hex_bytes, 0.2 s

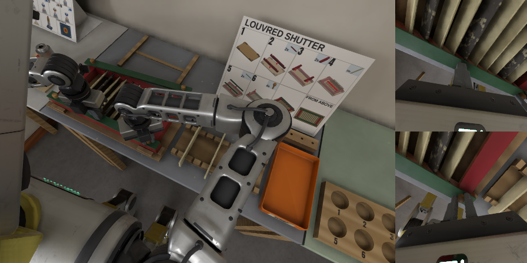R -130 556 250, 0 100 -1, 94 0 33, 16. L -312 558 338, 0 100 0, 98 0 -18, 0. Base. Camera 1486, 5 89 46, 100 -6 0

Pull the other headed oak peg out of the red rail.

7FB7FD796800800800FFF800800800800800800FFF800800800
